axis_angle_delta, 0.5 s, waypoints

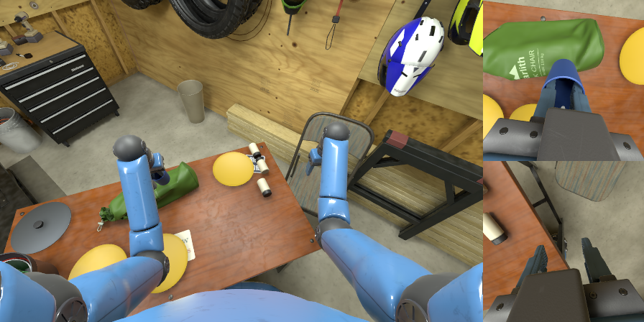R 570 -306 164, 0 0 -100, 8 -100 0, 56. L 513 310 233, 26 5 -96, 25 -97 1, 26. Base. Head 0 54. Camera 103 0 875, 59 0 -81, 0 -100 0

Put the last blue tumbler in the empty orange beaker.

right position: 0.0 0.0 -0.1
left position: -1.6 15.5 -0.1; rotation: -0.05 0.16 0.99 19.2; gripper: 2.9
base: 0.0 0.0 0.0
